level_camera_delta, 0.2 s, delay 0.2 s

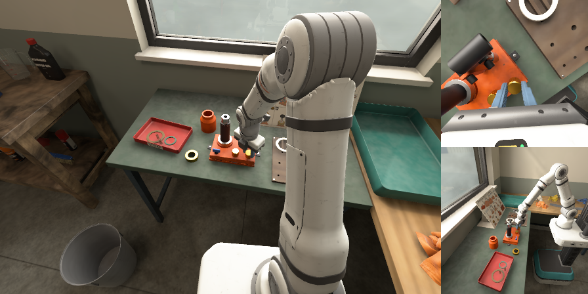R 118 625 515, 11 99 11, 71 0 -70, 29. Base. Camera 684, 0 75 66, 100 0 0

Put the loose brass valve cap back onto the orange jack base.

R503501503498500502488 B500500500
